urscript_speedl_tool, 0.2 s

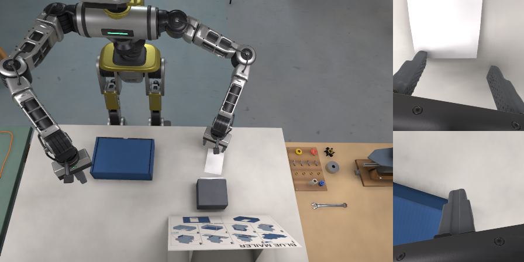R -316 990 317, 13 97 -22, -86 0 -50, 0. L 186 1150 544, 0 100 0, -93 0 37, 80. Base. Camera 1176, 8 88 47, 100 -9 0

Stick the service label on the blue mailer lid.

speedl(in_tool([0.000, 0.000, 0.000, 0.00, 0.00, 0.00]), a=5) # right
rq_move(255) # right
speedl(in_tool([0.045, 0.044, 0.000, 0.00, -0.01, -1.53]), a=5) # left
rq_move(71) # left
set_base([0.000, 0.000, 0.00])
